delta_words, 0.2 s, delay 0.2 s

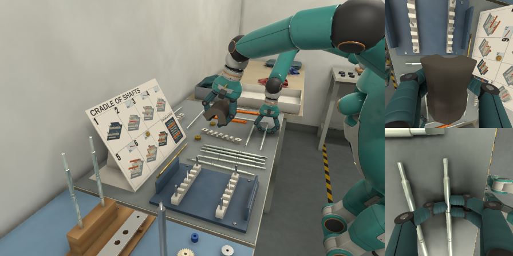R 364 554 1105, -1 100 1, 94 1 -35, 2, tips 0 -11 129, 12 8 130, -12 9 129. L 79 332 755, -25 96 10, -89 -27 36, 23, tips 0 21 146, 12 -20 147, -12 -19 147. Base. Camera 554, 0 43 90, 100 -1 0

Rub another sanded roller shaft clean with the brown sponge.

R down 3 tipaway 0 open 4t500497500i500502500m500502500 L right 0 close 3t500498499i500502499m500502499 B500500500
